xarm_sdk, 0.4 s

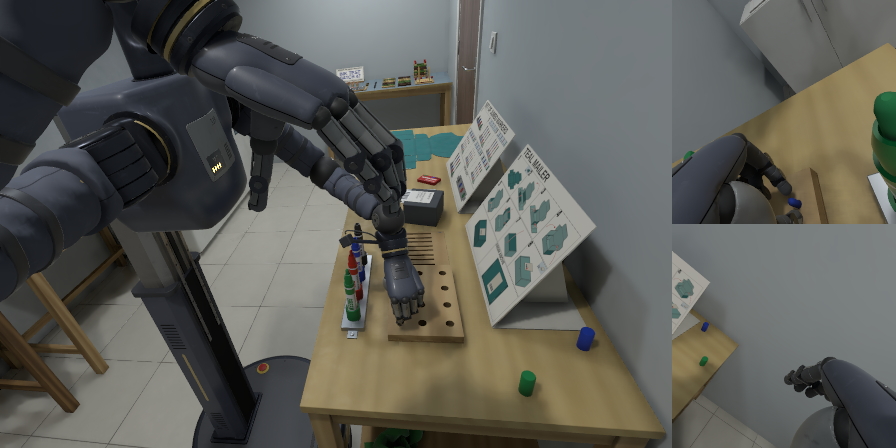R 410 -380 519, 0 0 -100, 100 0 0, 96, tips 15 -12 123, 21 106 124, 4 106 125, -13 107 122, -28 104 102. L 463 -68 43, 0 0 -100, -23 97 0, 7, tips 15 -31 124, 16 -62 125, 7 -44 74, -10 -40 66, -21 -39 60. Base. Camera 475 -653 657, -17 84 -52, 98 12 -13
right.set_servo_cartesian([410.0, -380.3, 518.7, -180.0, 0.0, 90.0])
right.set_gripper_position(850)
right.move_thumb(15.0, -12.0, 123.1)
right.move_index(21.1, 105.6, 124.2)
right.move_middle(4.0, 106.3, 125.3)
right.move_ring(-12.5, 106.7, 121.6)
right.move_little(-28.2, 104.4, 102.2)
left.set_servo_cartesian([462.7, -67.8, 43.1, -180.0, 0.1, -166.6])
left.set_gripper_position(61)
left.move_thumb(14.8, -31.0, 124.4)
left.move_index(15.7, -62.2, 125.0)
left.move_middle(6.6, -43.6, 73.7)
left.move_ring(-9.8, -40.1, 66.1)
left.move_little(-21.3, -39.3, 59.9)
base.move(0.0, 0.0, 0.0)

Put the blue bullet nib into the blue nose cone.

right.set_servo_cartesian([410.0, -380.1, 518.8, -180.0, 0.0, 90.0])
left.set_servo_cartesian([462.9, -68.0, 38.9, -179.9, 0.2, -166.5])
left.set_gripper_position(0)
left.move_thumb(14.8, -38.6, 124.4)
left.move_index(15.7, -56.3, 125.1)
left.move_middle(6.6, -43.6, 73.4)
left.move_ring(-9.8, -40.0, 66.1)
left.move_little(-21.1, -39.5, 59.9)
base.move(-0.1, 0.0, 0.0)
